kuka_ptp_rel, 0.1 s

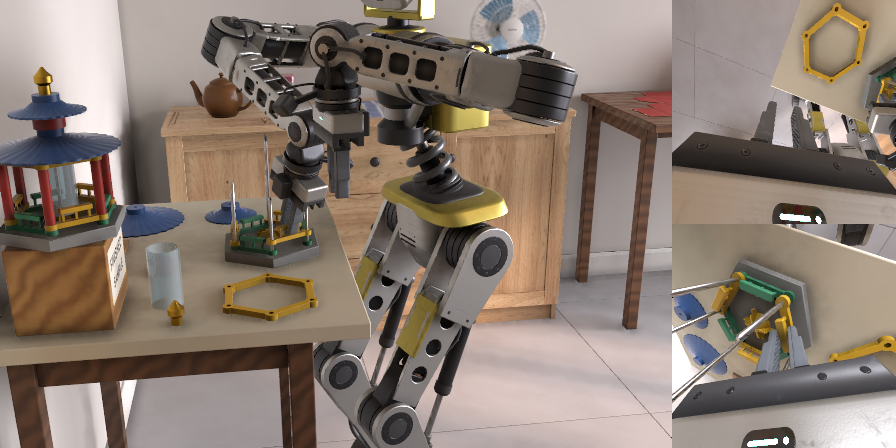R joints 100 -13 -113 96 -80 87 94, 295 42 870, 6 -37 -93, -17 91 -38, 13. L joints 110 79 -94 128 103 -100 39, 320 310 1014, 0 0 -100, -17 -98 0, 22. Torso joints 390. Base. Camera 825 1357 1358, -41 -85 -33, -90 44 -2

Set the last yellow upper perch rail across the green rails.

R: PTP_REL {A1 -0.40, A2 -0.22, A3 -0.36, A4 -0.26, A5 -0.29, A6 -0.25, A7 0.05}
R: GRIP(0.0)
